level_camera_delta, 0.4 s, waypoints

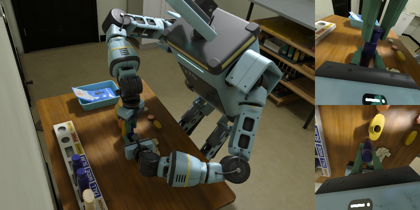R -52 771 807, 1 100 -1, 59 0 81, 27. L -56 830 810, -41 24 88, 91 0 42, 32. Base. Camera 1598, 5 62 78, 100 -7 0

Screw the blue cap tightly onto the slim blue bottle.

R500501501500501500515 L500500499500498500469 B501501501
